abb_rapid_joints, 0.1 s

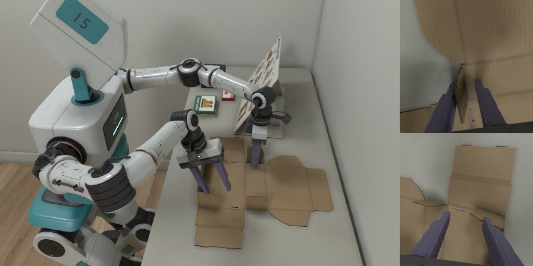R joints 118 36 -104 112 -87 79 -15, 479 -129 92, 34 0 -94, -94 1 -34, 59. L joints 100 6 -104 43 -72 91 -145, 597 99 24, -6 0 -100, -1 -100 0, 32. Torso joints 209. Base. Camera 548 -935 893, -11 80 -59, 99 12 -3
T_ROB_R: MoveAbsJ [118.3,36.4,-103.8,112.1,-86.9,79.2,-15.0], vmax, fine, tool0;
T_ROB_R: g_MoveTo 58.8;
T_ROB_L: MoveAbsJ [100.0,6.5,-103.8,43.3,-72.1,91.4,-145.1], vmax, fine, tool0;
T_ROB_L: g_MoveTo 32.2;
Set_torso [209.4];
Set_base [0.0,0.0,0.0];

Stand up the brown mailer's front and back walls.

T_ROB_R: MoveAbsJ [118.0,36.4,-104.3,112.8,-87.7,78.8,-14.4], vmax, fine, tool0;
T_ROB_R: g_MoveTo 59.6;
T_ROB_L: MoveAbsJ [100.0,6.4,-103.8,43.1,-72.1,91.5,-145.2], vmax, fine, tool0;
Set_base [-0.2,0.0,0.0];
